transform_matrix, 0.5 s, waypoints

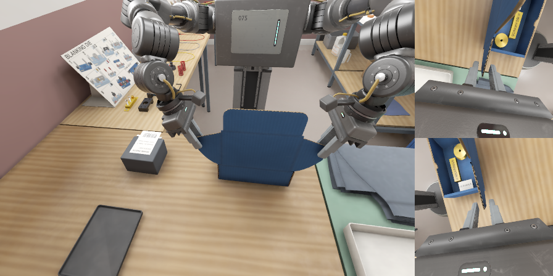R 664 -144 179, 0 42 -91, 100 2 0, 24. L 657 183 185, 1 -28 -96, -100 -1 0, 24. Base. Camera 1053 -21 578, -70 -17 -69, -19 98 -5
right matrix: -0.017 1.000 -0.004 0.664 0.909 0.017 0.417 -0.144 0.417 0.004 -0.909 0.179; gripper: 0.024
left matrix: 0.012 -1.000 0.007 0.657 -0.960 -0.014 -0.279 0.183 0.279 -0.004 -0.960 0.185; gripper: 0.024
base: 0.000 0.000 0.000

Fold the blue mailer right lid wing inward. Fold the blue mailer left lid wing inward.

right matrix: -0.017 1.000 -0.004 0.664 0.909 0.017 0.416 -0.144 0.416 0.004 -0.909 0.179; gripper: 0.000
left matrix: 0.013 -1.000 0.008 0.657 -0.960 -0.014 -0.280 0.183 0.280 -0.004 -0.960 0.186; gripper: 0.000
